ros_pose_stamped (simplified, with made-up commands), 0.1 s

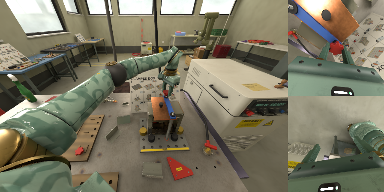R 266 -480 252, -1 0 -100, -91 42 1, 110. L 629 196 276, 0 0 -100, 42 91 0, 39. Base. Head 33 37. Camera 149 47 611, 67 44 -60, 55 -84 0
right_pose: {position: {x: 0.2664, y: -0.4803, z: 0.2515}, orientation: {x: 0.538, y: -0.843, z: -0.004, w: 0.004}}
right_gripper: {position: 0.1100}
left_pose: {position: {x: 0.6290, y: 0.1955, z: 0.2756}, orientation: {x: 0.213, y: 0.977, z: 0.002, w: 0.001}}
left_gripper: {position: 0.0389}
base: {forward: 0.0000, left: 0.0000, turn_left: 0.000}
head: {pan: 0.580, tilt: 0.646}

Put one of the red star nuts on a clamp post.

right_pose: {position: {x: 0.2667, y: -0.4801, z: 0.2516}, orientation: {x: 0.538, y: -0.843, z: -0.004, w: 0.004}}
left_pose: {position: {x: 0.6307, y: 0.1952, z: 0.2721}, orientation: {x: 0.212, y: 0.977, z: 0.003, w: -0.001}}
left_gripper: {position: 0.0305}
